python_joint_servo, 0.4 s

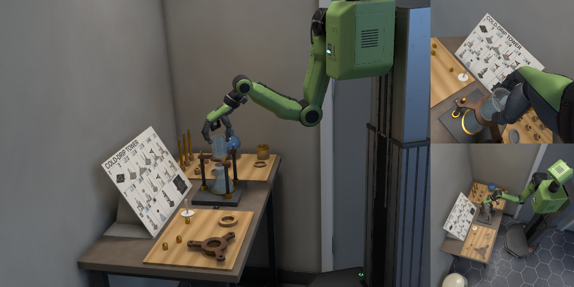R joints 8 5 117 -88 8, 501 -187 224, 0 0 -100, 99 -12 0, 50, tips 15 14 124, 24 79 126, 6 79 125, -10 43 56. Torso joints 800. Base. Camera 718 1469 780, -12 -94 -32, -99 15 -8
arm.servo_j([0.137, 0.082, 2.040, -1.535, 0.139])
arm.gripper.move(0.050)
arm.move_thumb(0.015, 0.014, 0.124)
arm.move_index(0.024, 0.079, 0.126)
arm.move_middle(0.006, 0.079, 0.125)
arm.move_ring(-0.010, 0.043, 0.056)
torso.move(0.800)
base.move(0.000, 0.000, 0.000)

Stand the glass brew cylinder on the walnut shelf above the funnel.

arm.servo_j([0.137, 0.082, 2.039, -1.535, 0.139])
arm.gripper.move(0.057)
arm.move_thumb(0.015, 0.010, 0.125)
arm.move_index(0.024, 0.083, 0.126)
arm.move_middle(0.006, 0.082, 0.126)
base.move(0.000, 0.000, 0.001)
